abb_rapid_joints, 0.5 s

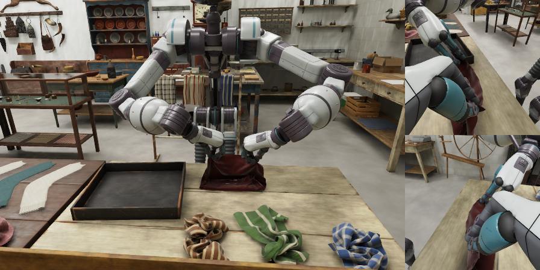R joints 67 25 -60 84 101 -85 -32, 585 35 940, -51 0 -86, -1 100 0, 0, tips 16 48 154, 29 59 154, 5 65 156. L joints 77 48 -77 84 120 -82 -51, 585 201 926, -50 0 -86, 0 100 0, 0, tips 19 -48 153, 28 -65 155, 6 -62 154. Torso joints 533. Base. Camera 1575 115 1402, -93 -11 -36, -11 99 -2
T_ROB_R: MoveAbsJ [67.3,25.0,-59.8,83.7,100.7,-85.4,-31.5], vmax, fine, tool0;
T_ROB_R: g_MoveTo 0.0;
T_ROB_R: Set_thumb [16.0,48.3,154.1];
T_ROB_R: Set_index [29.3,59.1,153.5];
T_ROB_R: Set_middle [5.4,64.8,156.2];
T_ROB_L: MoveAbsJ [77.2,48.0,-77.4,84.5,119.5,-81.7,-51.3], vmax, fine, tool0;
T_ROB_L: g_MoveTo 0.0;
T_ROB_L: Set_thumb [19.0,-47.7,153.4];
T_ROB_L: Set_index [28.3,-65.2,155.4];
T_ROB_L: Set_middle [5.6,-61.9,153.7];
Set_torso [533.1];
Set_base [0.0,0.0,0.0];

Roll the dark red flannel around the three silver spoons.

T_ROB_R: MoveAbsJ [70.0,18.7,-59.6,67.1,103.6,-91.2,-37.5], vmax, fine, tool0;
T_ROB_R: Set_thumb [23.9,77.5,143.3];
T_ROB_R: Set_index [29.0,45.1,147.1];
T_ROB_R: Set_middle [6.6,53.9,150.7];
T_ROB_L: MoveAbsJ [78.0,40.3,-77.4,69.9,121.5,-89.3,-53.5], vmax, fine, tool0;
T_ROB_L: Set_thumb [23.7,-73.5,143.8];
T_ROB_L: Set_index [29.1,-46.7,148.3];
T_ROB_L: Set_middle [6.6,-55.8,150.6];
Set_base [0.0,0.1,0.0];
